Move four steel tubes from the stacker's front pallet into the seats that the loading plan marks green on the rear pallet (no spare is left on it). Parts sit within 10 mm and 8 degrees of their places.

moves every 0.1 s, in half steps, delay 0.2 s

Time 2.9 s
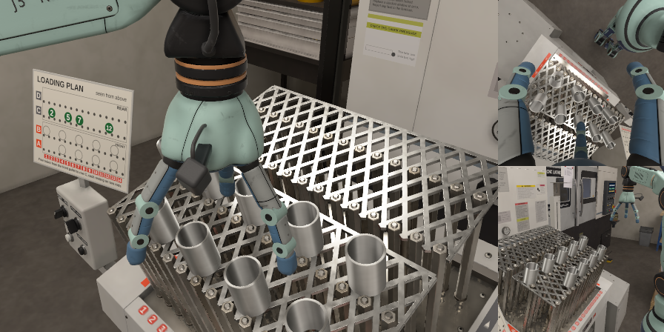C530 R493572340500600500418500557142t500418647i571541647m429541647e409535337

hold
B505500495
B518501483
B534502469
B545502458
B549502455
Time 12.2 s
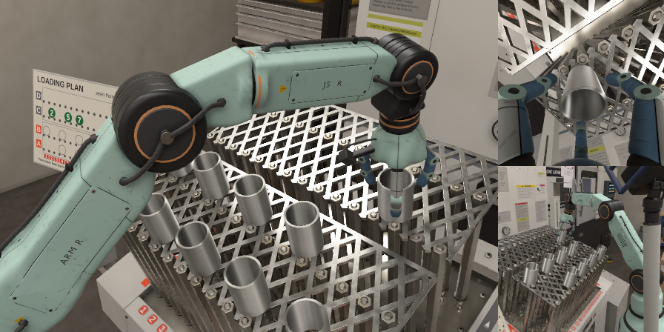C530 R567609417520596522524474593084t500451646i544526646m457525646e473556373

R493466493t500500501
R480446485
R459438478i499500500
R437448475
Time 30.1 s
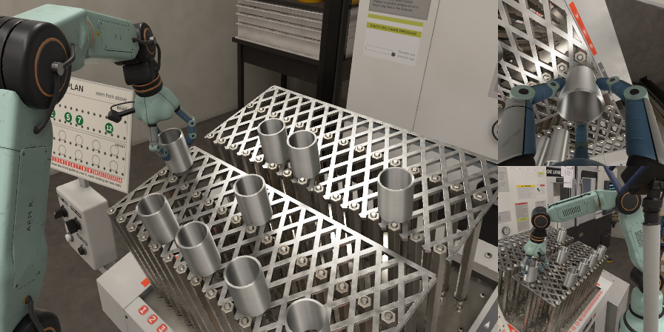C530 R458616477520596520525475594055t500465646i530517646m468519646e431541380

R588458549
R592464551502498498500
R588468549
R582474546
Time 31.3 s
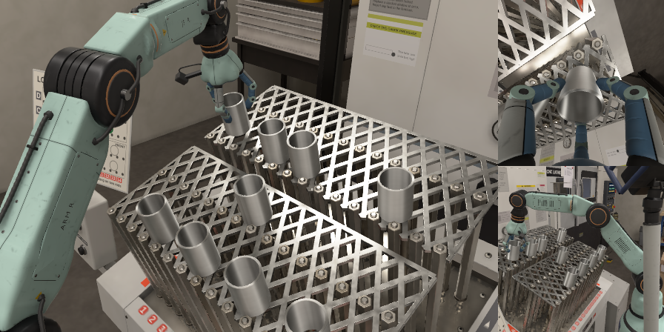C530 R491603495520596521524475594055t500465646i530517646m468519646e445557403

R512520504m541473473
R508522503500502498500
R502520502
R498514500
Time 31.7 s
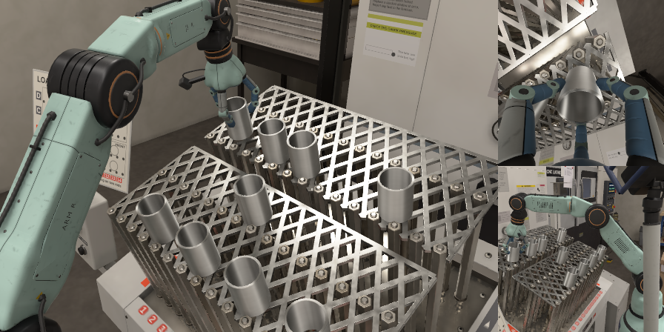C530 R493607496520596521524475594055t500465646i529517646m468519646e446557403

R496508497
R498508498
hold
hold
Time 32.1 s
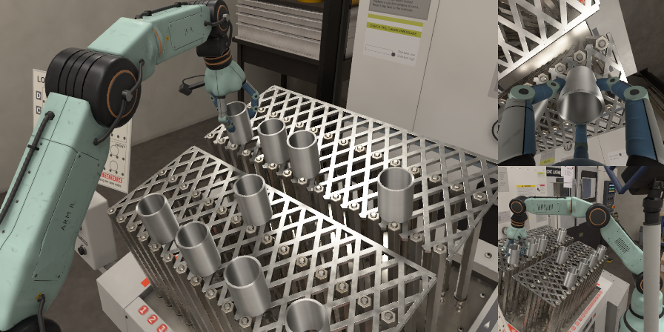C530 R493609496521595521525474593055t500466646i529518646m468519646e445557403

R500490500
R500476500
R500476500
R498484500
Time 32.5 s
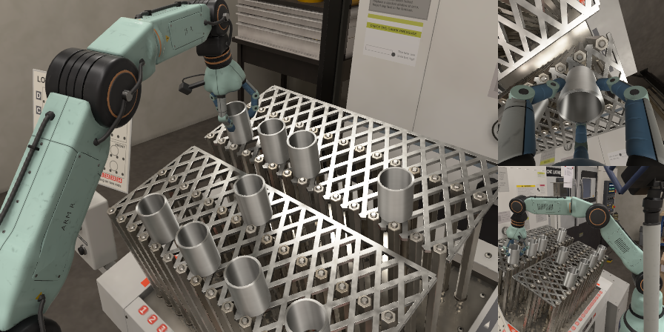C530 R493609496521596521525474593055t500465646i529517646m468519646e445557403

hold
hold
hold
R496504497
R493512495498500500500
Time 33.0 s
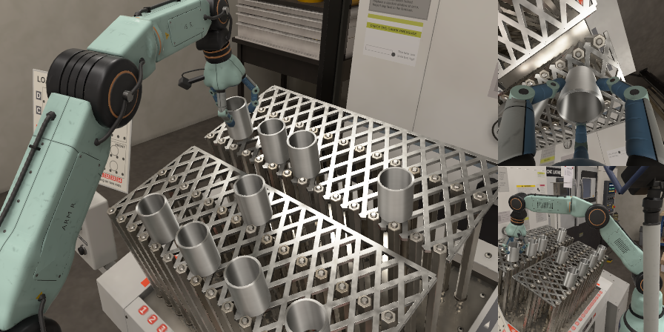C530 R493606496521596521525474593055t500465646i529517646m468519646e445557404

R493514495
R494510497
R496506497
R498504498
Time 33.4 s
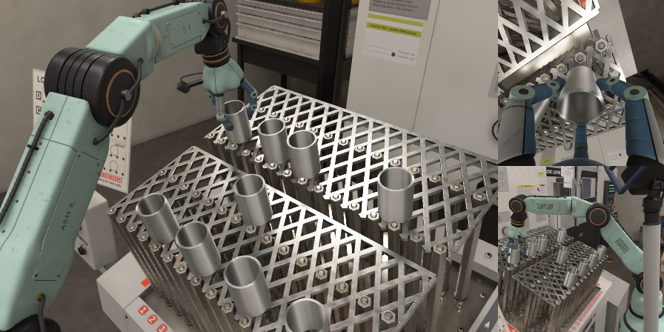C530 R492609496521596520525475594055t500465646i529517646m468519646e445557403

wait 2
R498502498t500526490i469481483m533478483
R498500498t500509498i488493497m512492497
R498498498t500499500i501500500m499500500
R498494498t500497500i503501500m498501500
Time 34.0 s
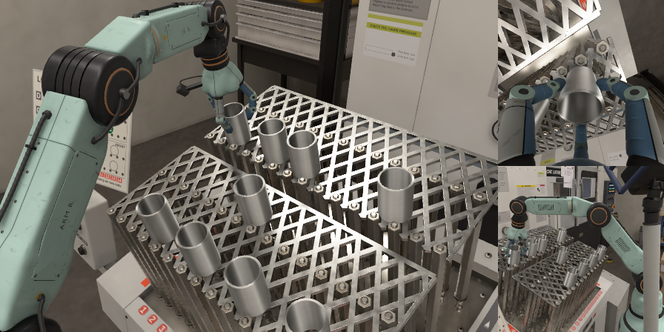C530 R492610495521596520525475594055t500466646i529518646m467519646e444556402

R495476493t500495500i504502500m497502500
R489456488t500483500i516509500m487507500
R480432481t500479500i519511500m482510499
R472416472t500484500i515508500m487507499
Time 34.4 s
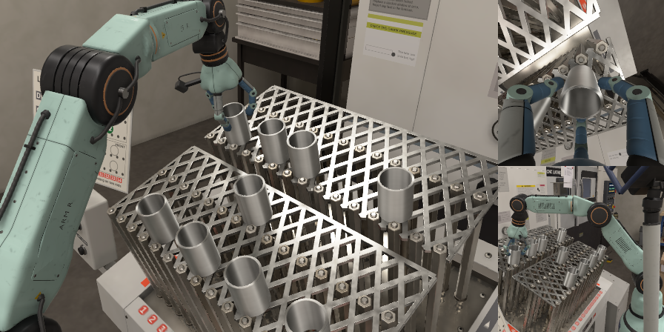C530 R491606494521596520525475594064t500461646i533520646m464521647e444556402

R457418458t500493500m495503499
R445432444
R433454432
R429476430
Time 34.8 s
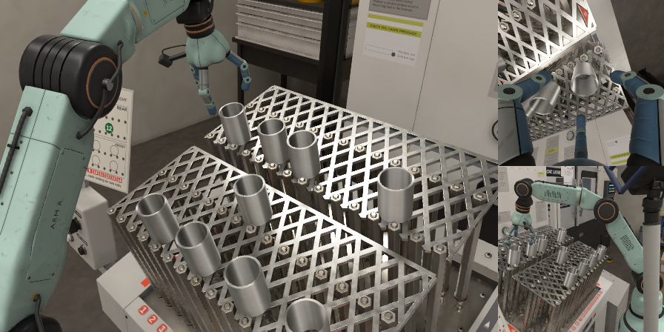C530 R483589487521596520524475594100t500442646i550529647m449529646e441551396

R440488439
R456494455
R477498477
hold
